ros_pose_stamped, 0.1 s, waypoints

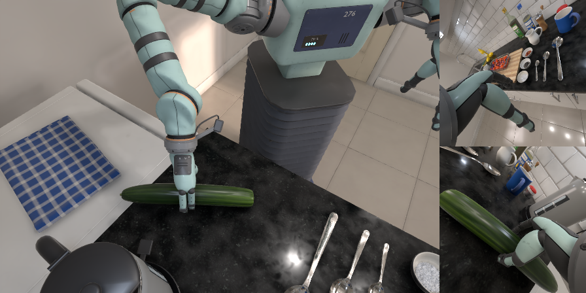R 466 -446 40, 0 0 -100, 98 -17 0, 40, tips 13 11 104, 18 64 106, 4 64 105. L 468 -8 241, 0 0 -100, -100 0 0, 81, tips 13 10 103, 18 -89 104, 3 -90 105. Camera 764 -435 576, -62 11 -78, 18 98 1
right_pose: {position: {x: 0.4661, y: -0.4457, z: 0.0400}, orientation: {x: -0.766, y: -0.643, z: -0.001, w: 0.001}}
right_gripper: {position: 0.0402}
right_thumb: {thumb_x: 0.0131, thumb_y: 0.0111, thumb_z: 0.1045}
right_index: {index_x: 0.0176, index_y: 0.0638, index_z: 0.1058}
right_middle: {middle_x: 0.0036, middle_y: 0.0641, middle_z: 0.1050}
left_pose: {position: {x: 0.4681, y: -0.0077, z: 0.2413}, orientation: {x: 0.708, y: -0.707, z: -0.002, w: 0.000}}
left_gripper: {position: 0.0806}
left_thumb: {thumb_x: 0.0127, thumb_y: 0.0103, thumb_z: 0.1033}
left_index: {index_x: 0.0178, index_y: -0.0890, index_z: 0.1043}
left_middle: {middle_x: 0.0034, middle_y: -0.0895, middle_z: 0.1052}

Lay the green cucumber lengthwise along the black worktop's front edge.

right_pose: {position: {x: 0.4660, y: -0.4447, z: 0.0557}, orientation: {x: -0.766, y: -0.643, z: -0.001, w: 0.001}}
right_gripper: {position: 0.0261}
right_thumb: {thumb_x: 0.0136, thumb_y: 0.0267, thumb_z: 0.1025}
right_index: {index_x: 0.0175, index_y: 0.0543, index_z: 0.1044}
right_middle: {middle_x: 0.0036, middle_y: 0.0586, middle_z: 0.1039}
left_pose: {position: {x: 0.4676, y: -0.0073, z: 0.2414}, orientation: {x: 0.708, y: -0.707, z: -0.001, w: 0.000}}
